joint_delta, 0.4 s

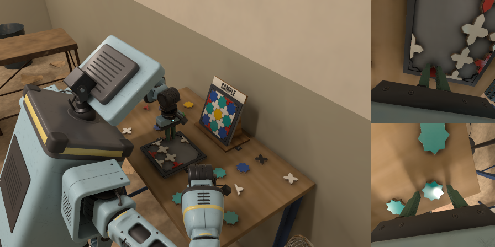R joints 106 82 -72 139 90 -93 70, 343 -338 24, 1 0 -100, -23 -97 0, 67. L joints 128 24 -95 103 96 -87 -12, 482 68 34, 0 0 -100, -100 0 0, 15. Torso joints 343. Base. Camera -28 -806 878, 45 66 -60, 83 -56 0

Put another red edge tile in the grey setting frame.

R493501496500492506499484 L493499497500493505501515
